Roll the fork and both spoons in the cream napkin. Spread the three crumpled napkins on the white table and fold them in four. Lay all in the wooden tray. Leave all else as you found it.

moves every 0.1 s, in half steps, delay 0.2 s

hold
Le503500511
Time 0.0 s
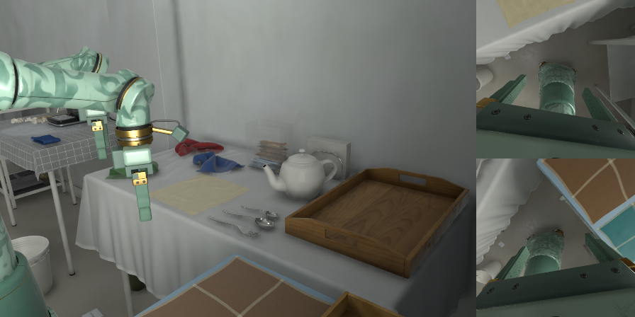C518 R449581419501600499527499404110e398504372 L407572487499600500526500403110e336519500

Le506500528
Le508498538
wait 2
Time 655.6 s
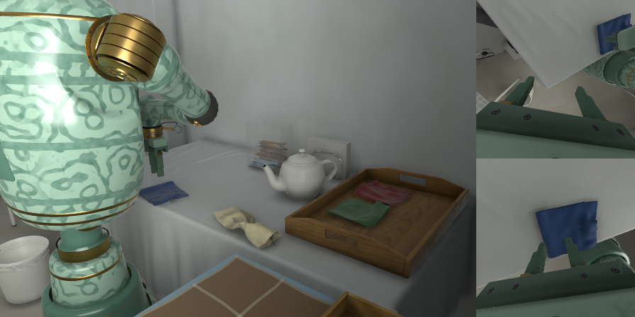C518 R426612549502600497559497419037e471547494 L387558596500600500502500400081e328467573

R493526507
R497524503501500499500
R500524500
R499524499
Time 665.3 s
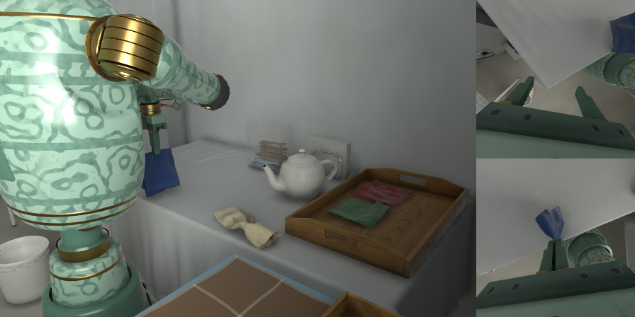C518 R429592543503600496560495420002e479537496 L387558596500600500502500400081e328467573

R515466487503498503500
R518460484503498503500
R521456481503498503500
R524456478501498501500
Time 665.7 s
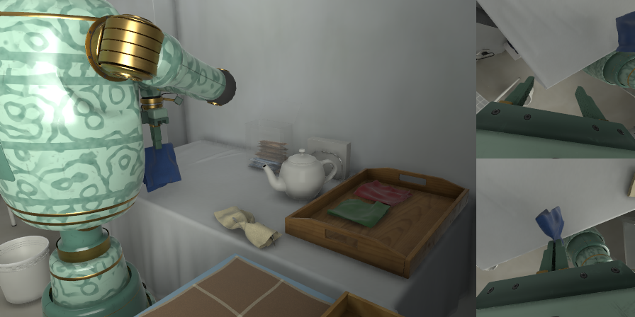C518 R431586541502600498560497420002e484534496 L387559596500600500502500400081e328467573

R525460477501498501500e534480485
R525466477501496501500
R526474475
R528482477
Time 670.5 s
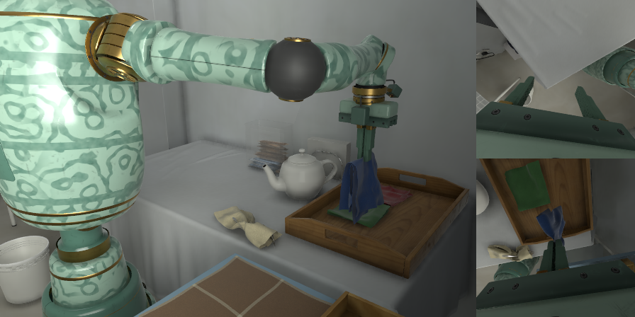C518 R566572449499600500573501431002e518516395 L387558596500600500502500400081e328467573

R542528479
R539530479
R536528482
R531526485
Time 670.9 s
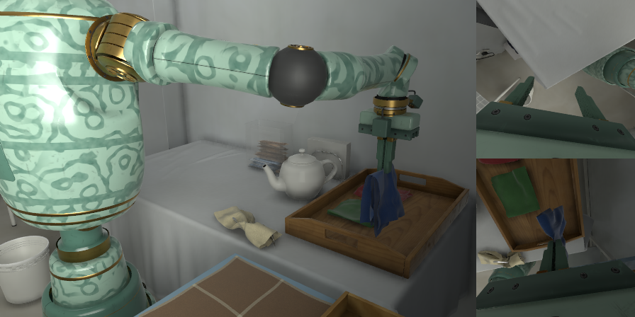C518 R575578444499600500573501431002e519519399 L387558596500600500502500400081e328467573

R522522488
R513512493
hold
hold
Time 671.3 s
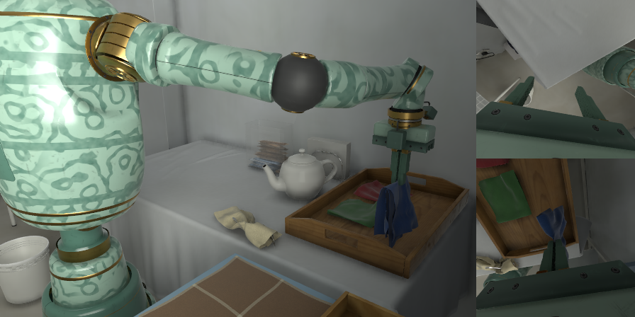C518 R581583441499600500572501431002e520522403 L387558596500600500502500400081e328467573

hold
R504504498
R507506496
hold
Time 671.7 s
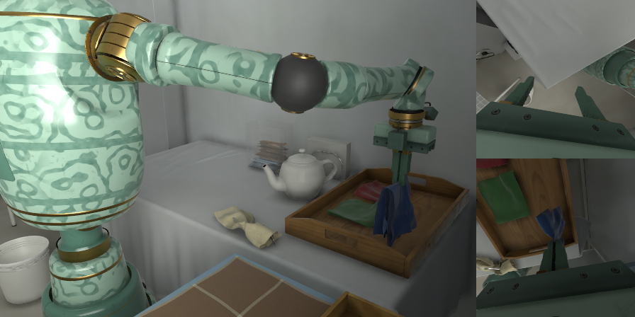C518 R582583441500600500572500431002e520522403 L387558596500600500502500400081e328467573

R501500499
hold
hold
hold
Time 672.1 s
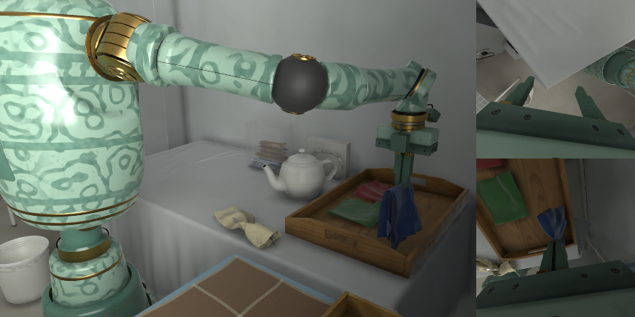C518 R583584440500600500572500431002e521522404 L387558596500600500502500400081e328467573

hold
hold
hold
hold
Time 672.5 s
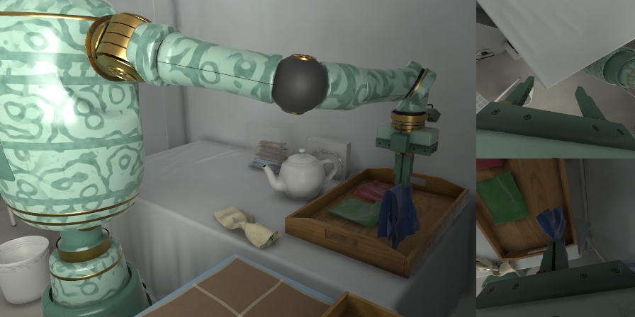C518 R583584440500600500572500431002e521522404 L387558596500600500502500400081e328467573

hold
hold
hold
hold
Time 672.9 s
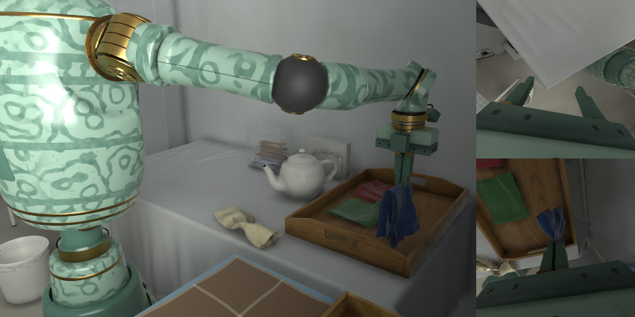C518 R583584440500600500572500431002e521522404 L387558596500600500502500400081e328467573

hold
hold
hold
R497504500
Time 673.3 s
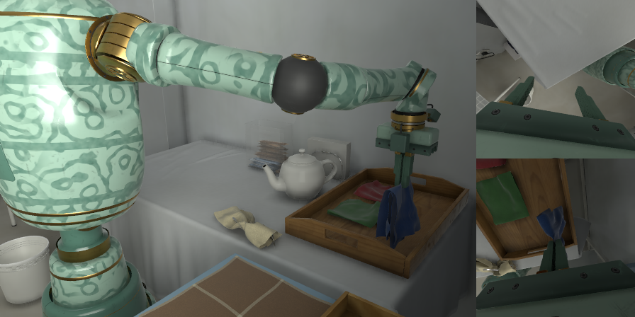C518 R583584440500600500572500431002e521522404 L387558596500600500502500400081e328467573

R497510500
R496516499
R494520500
R494520500
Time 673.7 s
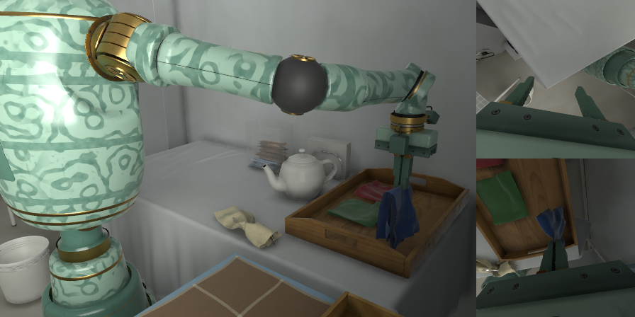C518 R582586440500600500572500431002e521523404 L387558596500600500502500400081e328467573

R494518503
R493514504
R490510507
R489508509
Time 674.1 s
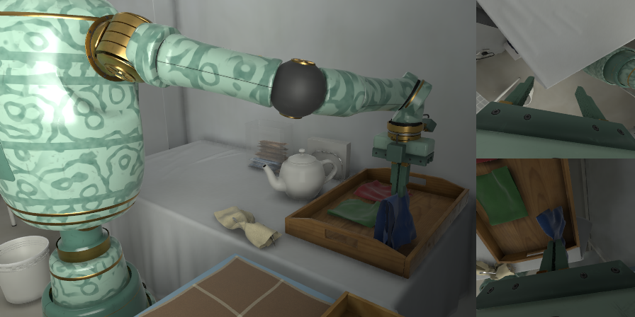C518 R581590441500600500573500431002e520524404 L387558596500600500502500400081e328467573

R487506510499500499500
R485506513
R482506516499500499500
R481504517
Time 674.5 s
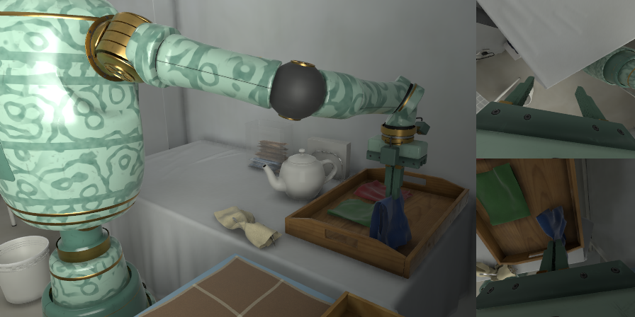C518 R579592443500600499572499431002e520525404 L387558596500600500502500400081e328467573

R479504519500498497500
R479506519498500496500
R481506517497500497500
R481506517
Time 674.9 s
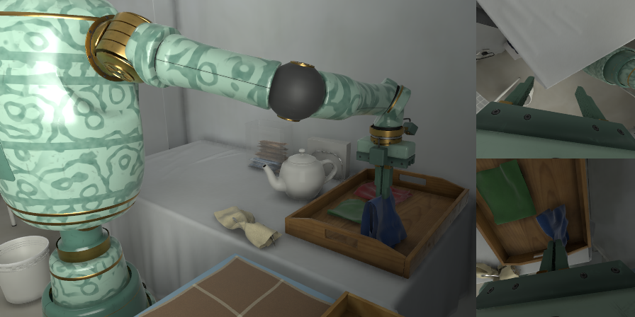C518 R575593447502600499573497432002e519525402 L387558596500600500502500400081e328467573

R479508519499500499500
R479510519497500497500
R478512520497500497500
R476514522497500497500
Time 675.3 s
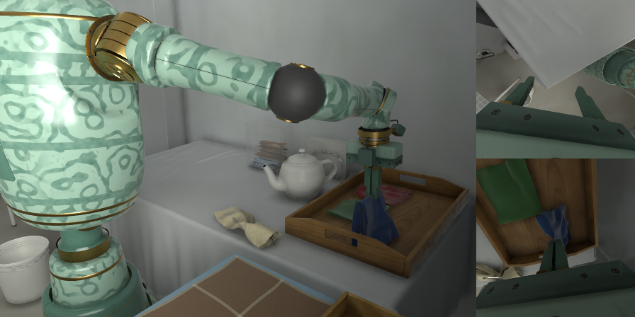C518 R571595451504600497573495431002e519526402 L387558596500600500502500400081e328467573

R475516523496500496500
R475518523496500496500
R474518522496500496500
R476516519496500496500
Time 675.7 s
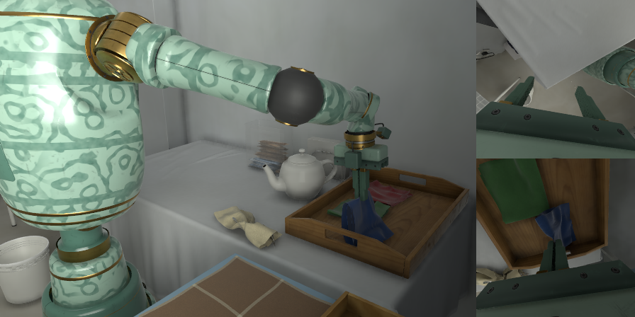C518 R566598456507600494572491432002e519527403 L387558596500600500502500400081e328467573

R481512517
R486508514499500499500
R492506509
R496502502499500499500
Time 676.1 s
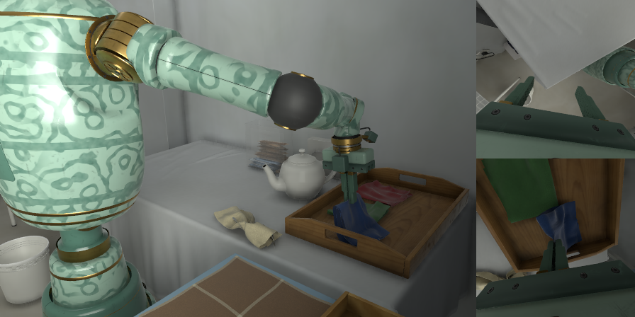C518 R561602460509599491572488432002e519529405 L387558596500600500502500400081e328467573

R497500500
hold
hold
hold
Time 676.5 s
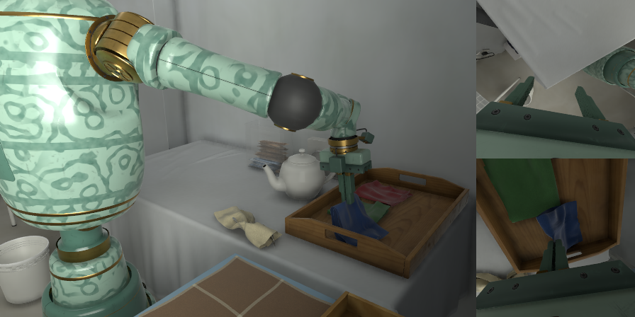C518 R560602461510599490572486432002e519530406 L387558596500600500502500400081e328467573

hold
R497502503499500499500
R490508507497500497500
R483514515496502496500
R478518520494504492500
R474522522493504490500
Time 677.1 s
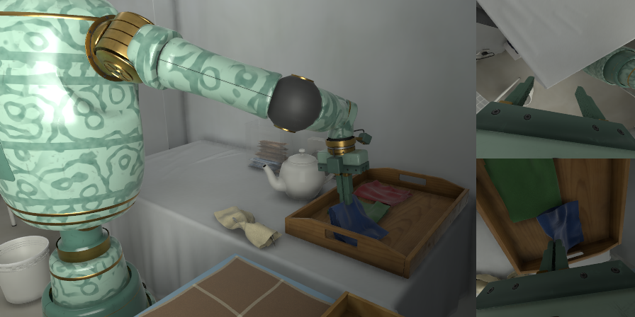C518 R559604462511599489572484432002e519531407 L387558596500600500502500400081e328467573

R472524523491504492500
R476524522491504492500
R479522519493504493500
R481520515493504493500
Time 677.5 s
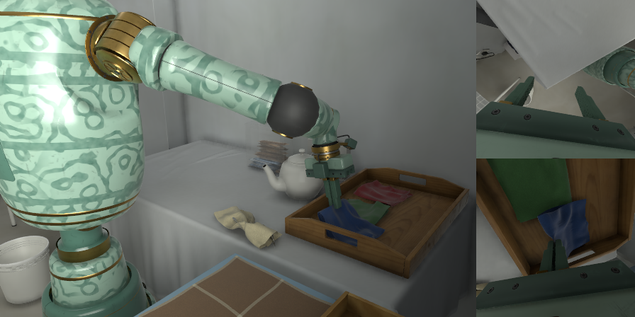C518 R554609467517597483568476431002e519534411 L387558596500600500502500400081e328467573

R483520512493504493500
R485520513493504493500
R486520512493504493500
R487520510493502493500
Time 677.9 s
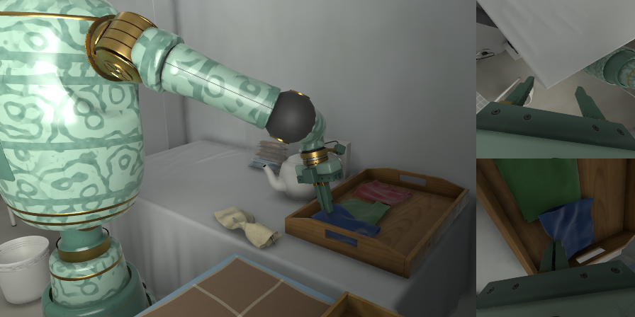C518 R550613470521595477565469430002e519538416 L387558596500600500502500400081e328467573

R489520509494502494500
R490518507494504494500
R490516507496502496500
R493510504497502497500
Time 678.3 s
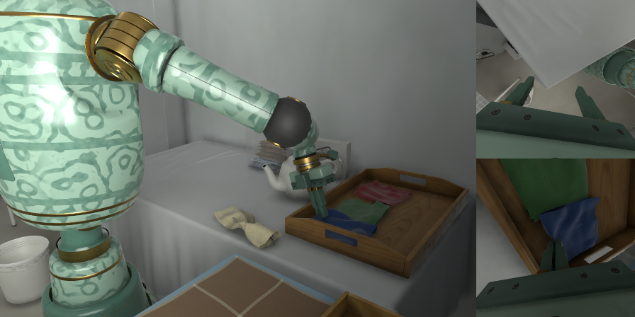C518 R548618472525593472561463430002e518542421 L387558596500600500502500400081e328467573

R494506503497502497500
hold
hold
hold
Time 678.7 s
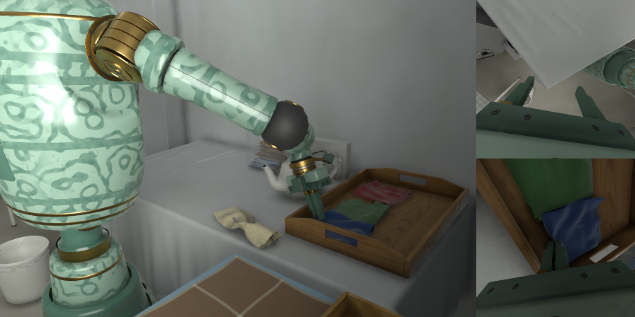C518 R547620473527591469559459431002e517544424 L387558596500600500502500400081e328467573

R499500499500500500511
hold
hold
hold
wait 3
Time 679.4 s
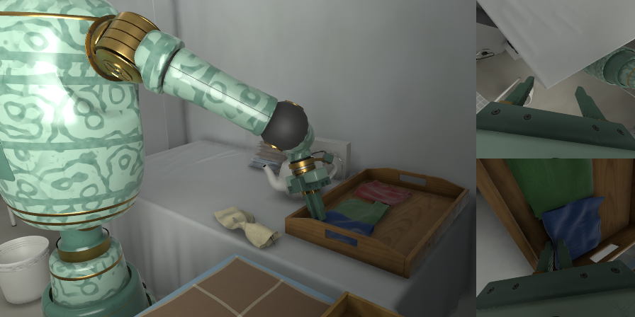C518 R547620473527591469559459431013e517544424 L387558596500600500502500400081e328467573

hold
R499494501
R496490504501500501500
R494484506
R493478507503500503503
R492474506
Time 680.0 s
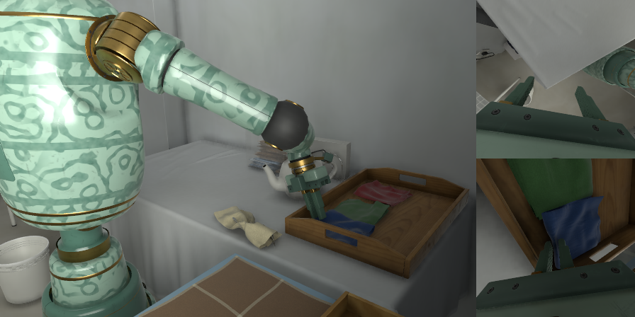C518 R546619474526592470560460430013e517544424 L387558596500600500502500400081e328467573

R494474503503500503500
R499472501506498506500
R503468497509498508505
R505464491511496508500
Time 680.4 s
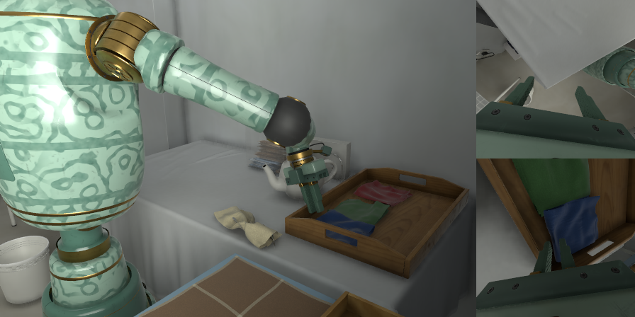C518 R545614475525593471560462430016e518542423 L387558596500600500502500400081e328467573

R508460489516494510503
R512458487517492511500
R512460487517492511500
R511462486517492511500
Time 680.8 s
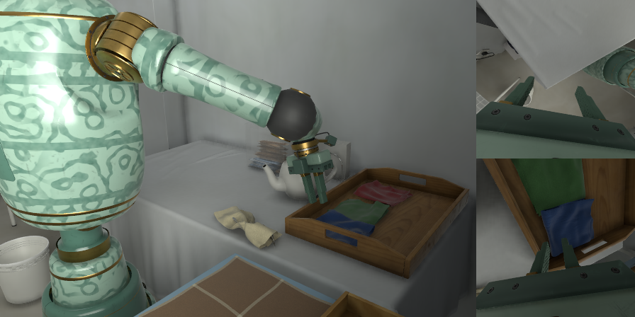C518 R546607474520596480565472429024e519537416 L387558596500600500502500400081e328467573

R510468487516492510505
R507476490510494507500
R504484493507496504500
R503490497
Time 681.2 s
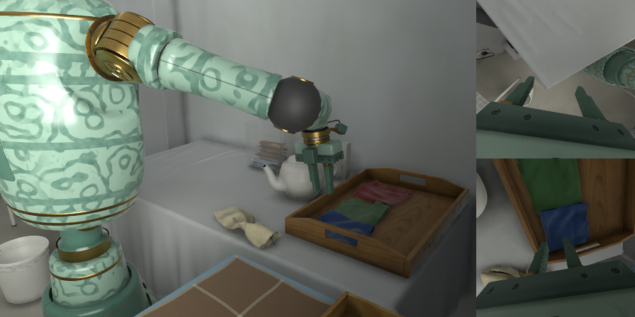C518 R548599471513599493571486431029e519531407 L387558596500600500502500400081e328467573

R501496499
hold
hold
hold
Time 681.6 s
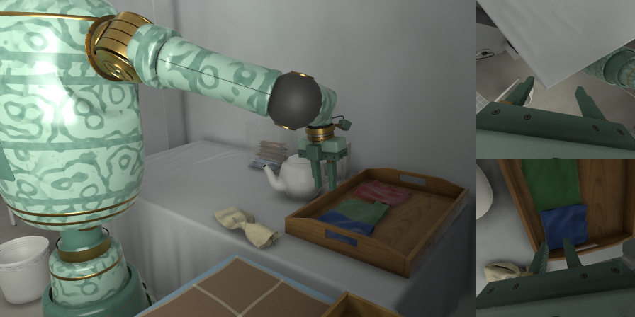C518 R549596470512599497572489431029e519529405 L387558596500600500502500400081e328467573

L496500499
L489502500499496499500
L480506503497492497500e473520496
L472512503496486496500e462534497
L467518499493484496500e452546495
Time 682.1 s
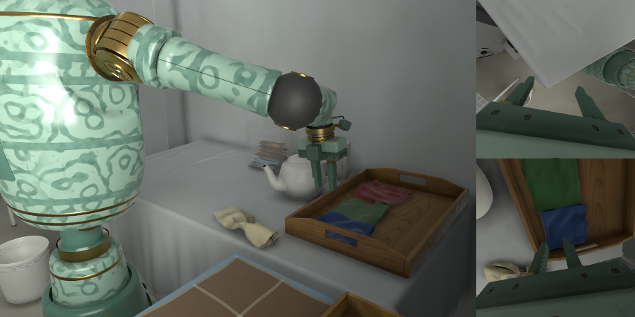C518 R549597470512599497572489431029e519529405 L385559596501600499504499400081e327468573

L467526494491482495500e448562494
L474538486487482493500e449574495
L484548476484484490500e453590497
L498556468481488491500e462602499
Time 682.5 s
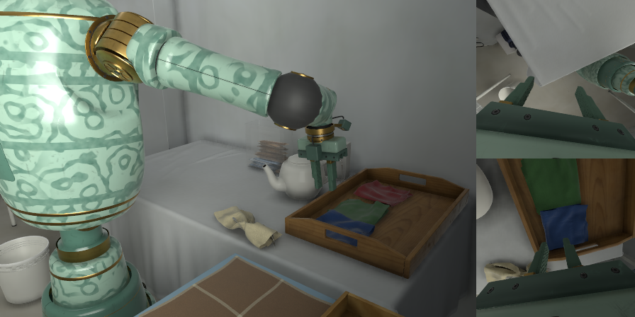C518 R549597470512599497572489431029e519529405 L379564595505600494516493402081e317478572

L520562456479494491500e478616506
L544564445479502491500
Re500500500 L568560438480510492500e524630521
L586552430483518492500e550624526
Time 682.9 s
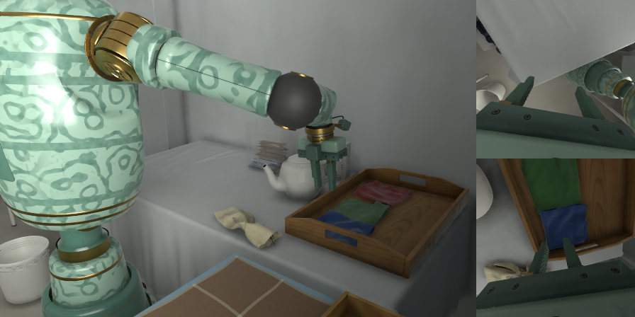C518 R549596470512599497572489431029e519529405 L381576587513597480522477405081e309499572

L603538427487526493500e574608532
L609528424494532494500e596592533
L614514424501536496500e613572536
L609502427508540497500e625550534
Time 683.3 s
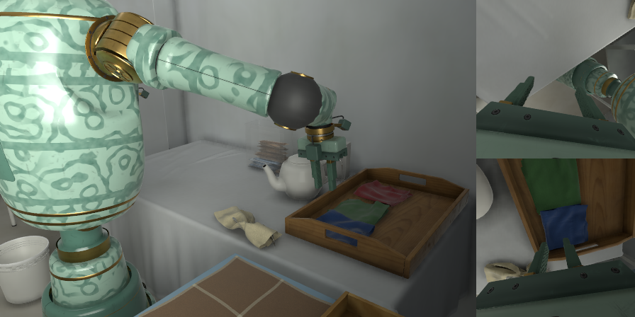C518 R549596470512599497572489431029e519529405 L400586572514593466506465406081e319525577

L599492434514542500500e629528530
L589486441520542500500e629510524
L580482449525540499500e623494519
L566480458527536498500e611482512
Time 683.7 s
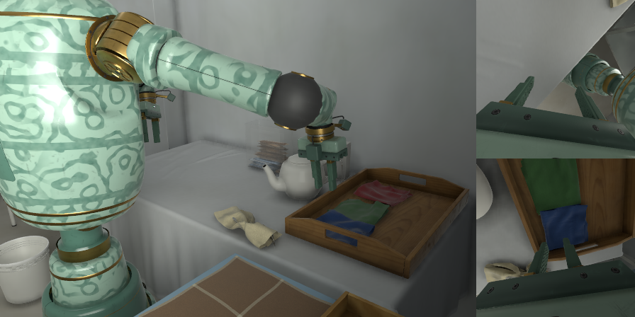C518 R549596470512599497572489431029e519529405 L423587558505595470477472407081e345537585

L553480468525532499500e598474505
L543482475525526499500e582474501
L534484482523520500500e566476497
L522488488517516500500e547480498
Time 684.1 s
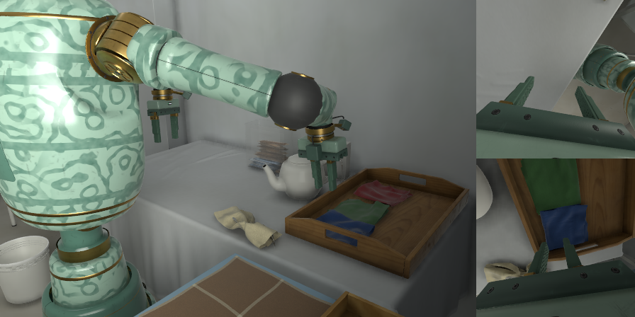C518 R549597470512599497572489431029e519529405 L436583550500599489453490412081e369534587

L514492494510508498500
L506496497504504498500
hold
hold
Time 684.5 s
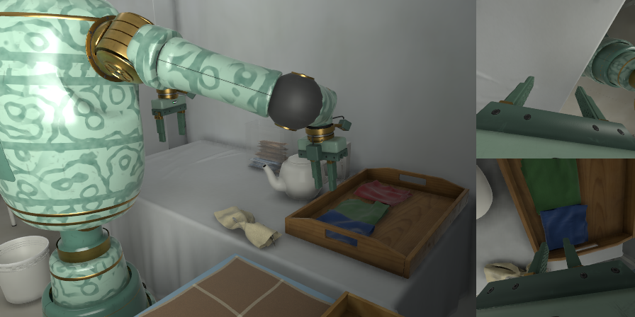C518 R549597470512599497572489431029e519529405 L441581547500600500445500417081e380530587

R497496497500494503500 L500500497499500499495
R493492493502488504503 L503502494499500499492
R488484489502480504500 L508504491499502499500
R484480488503472506500 L514506486497502497497
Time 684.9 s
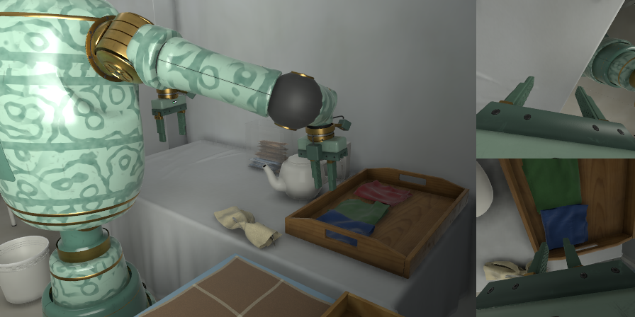C518 R549596470510599497574490434031e519529405 L441581547500600500444500417073e380530587

R481480485504466507500 L518508481497504497500
R478482482503464506500 L519510480496504496497
R478484482503464506500 L524512475496504496500
R480488486504464504503 L526514473496506493496
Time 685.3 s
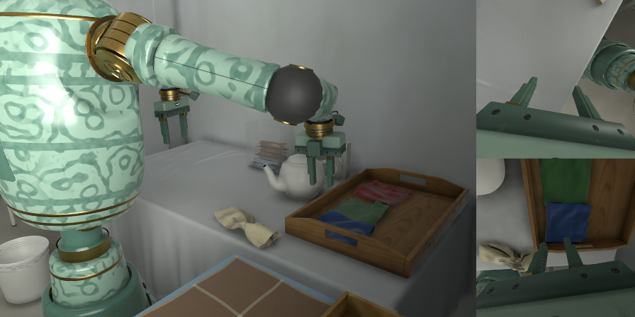C518 R545592467507600501587495451032e518526400 L444583544502600498442499418067e383532585

R481494488504466504500 L530516468496506493500
R480498489503468503500 L532516467494506492497
R479500491503466503500 L533516465494506492500
R476502493503466503500 L535516464494506492497
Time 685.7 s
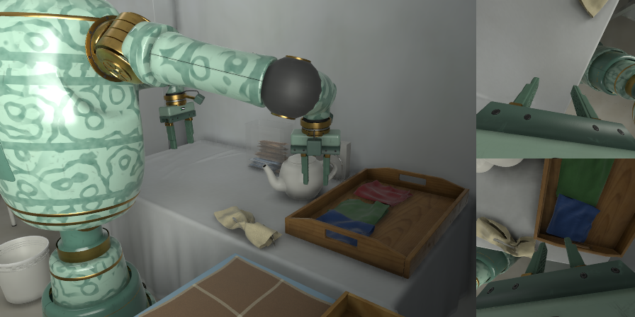C518 R541590464503600505597498475035e516523395 L450586538506600494439499421060e387536582

R474504495503464503500 L536518462494508492500
R474502495504462501500 L536518462494508492497e519534471
R472502495503462500500 L536518462494508492500
R470504496503462500500 L536518462494506492497
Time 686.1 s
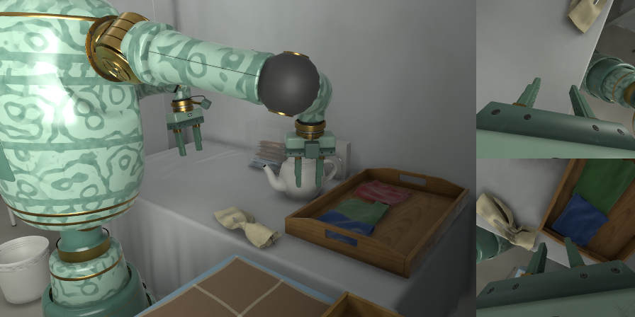C518 R536591463500600508600500501035e515521392 L458590530511599489435499424054e392541578

R470504499504462501500 L536518462494506492500
R472504498506462500500 L536520462494506489496
R472504498504464498500 L533518465496506490500
R472504498504464498500 L532516467494506492497
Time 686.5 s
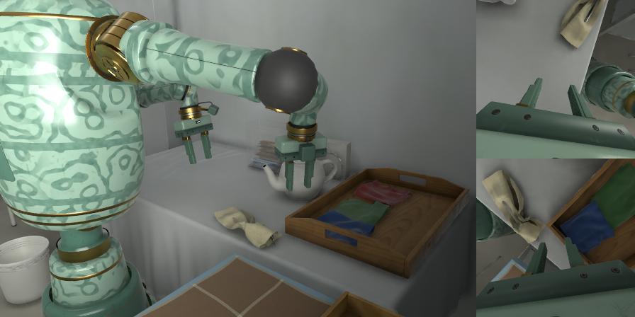C518 R530592462497599510595500530035e514519390 L466594522516597484431499427047e397547571

R473504499504466501500 L530514468494506492500
R476504499503470500500 L529514472497506492497
R477504500504474498500 L525512474497506492500
R480504500504476498500 L522510477497504494497
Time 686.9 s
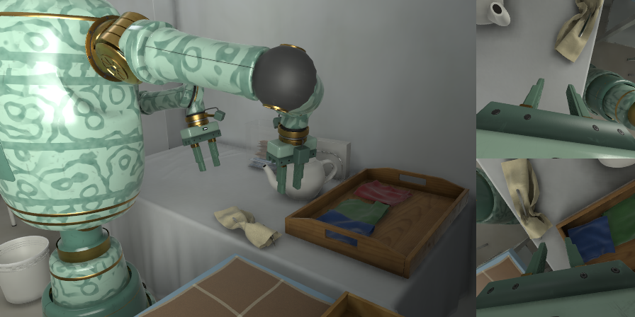C518 R524593462495599512585498553035e513518388 L473598515521596480428501431041e400552565

R483502500503480500500 L518508481497502494500
R486502500503484500500 L514508486498502496497
R490500502501488499500 L510506490498502496500
R493500502500492500500 L504502493
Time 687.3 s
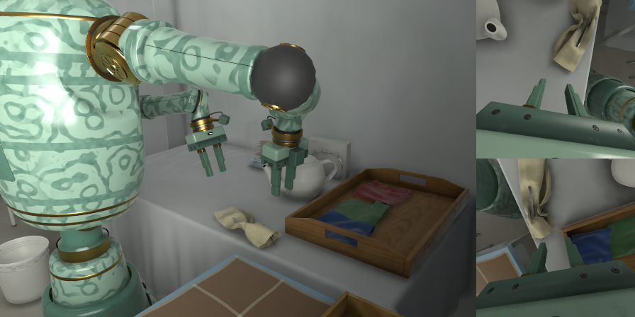C518 R520594462494599513575496567035e513518387 L478600510524594477426502433035e403554561

L503500497
hold
hold
hold
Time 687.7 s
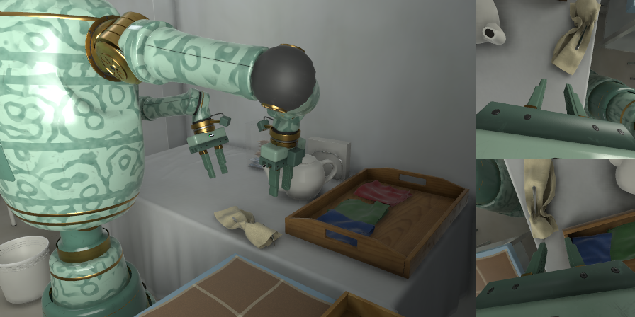C518 R519594462493599513571496570035e513518387 L479601509525594476426503433035e403555559

R492504500500502500505 L493498507
R483510503499504499510 L486498514501500501500
R473516508497506497500 L476496525
R463524509497508497506 L467496535502500504500
R456530511496508499500 L459496546503500506500e462498531
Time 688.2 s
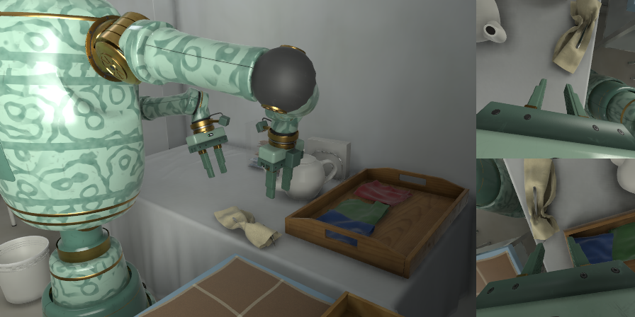C518 R517595463493599513572496569045e513519388 L478601511525594477426503433035e402555561

R454536511494510497505e506532522 L452494553504498504500
R452538512494510497500 L443494562504498504500
R458536512494510497505 L439494569504498507500
R463536509496508499500 L435494574506498508500
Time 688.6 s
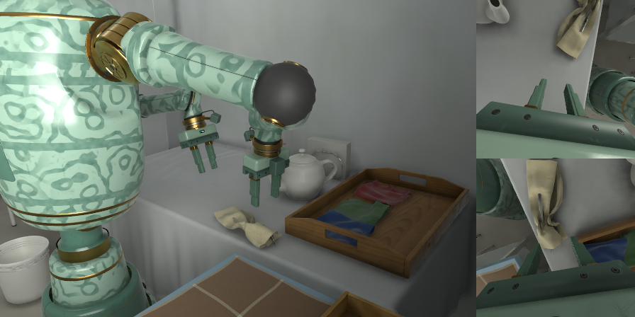C518 R509602465496599510576497564056e514525391 L469600520522595479426502433035e394554567

R475532506496506499500 L434492575506498508500
R485532505496504499500 L430492577504498507500
R492530503497502497500 L431494575504498507500
R494532503496500499500 L434494575506498508500
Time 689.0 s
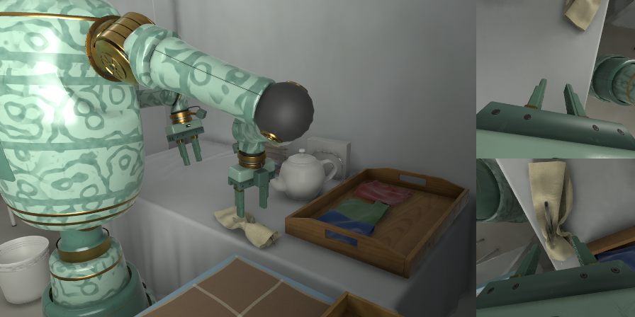C518 R502610467498600507580498560061e514533396 L456598535518597483427502432035e381550577

R496532502496500499500 L437492572506498508500
R497532500496502499500 L442492566506498506500
R496530502496502499500 L446494559504500504500
R496526502 L454496551503500506500
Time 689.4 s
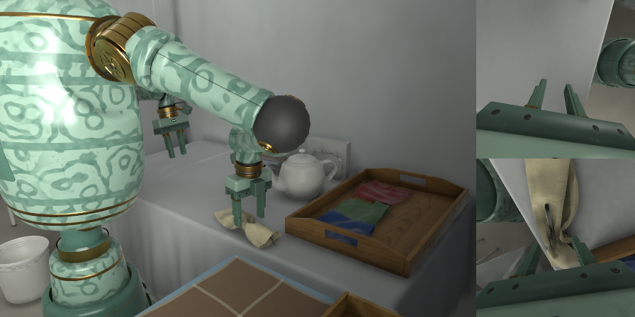C518 R500617468499600503581499559061e513538399 L442597551514598487428501431035e366544583

R497522500497500500500 L463496542503498506500
R499516499 L474496530e475494501
R497510500499500499500 L482498519
L492500509501500501500
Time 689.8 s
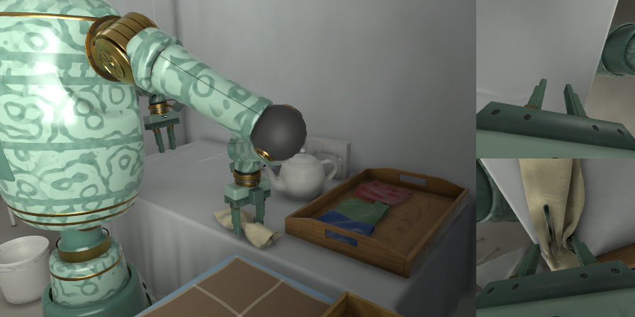C518 R500623468499600501581500558061e512542401 L432596562511599489429500430035e356539585

R500500500
hold
hold
R500500500500500500497
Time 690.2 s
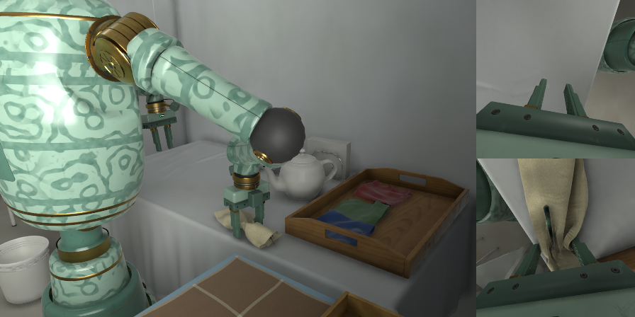C518 R499624468500600500581500558061e512543402 L430596565510599490429500430035e353539585

hold
hold
R500498500500500500496
hold
R499498499500500500497
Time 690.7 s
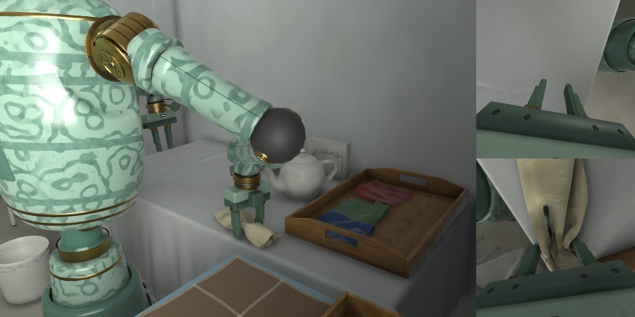C518 R500624468500600500581500558061e512543402 L430596565510599490429500430035e353539585

hold
R500500500500500500497
R500500500
R500500500500500500497
